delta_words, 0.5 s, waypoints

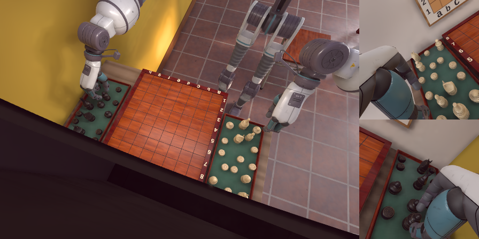R -374 690 422, 0 100 0, -57 0 -82, 13, tips 21 34 153, 23 82 155, 9 54 93. L 318 588 232, 0 100 0, 34 0 94, 20, tips 21 -30 153, 23 -87 154, 8 -54 93. Base. Camera 754, -1 93 38, 100 1 0

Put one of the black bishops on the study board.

R right 0 ccw 1 close 11t500507500i502490500m500500499 L left 16 down 15 near 50 cw 1 close 7t500494499i500505499m500500497 B500500500
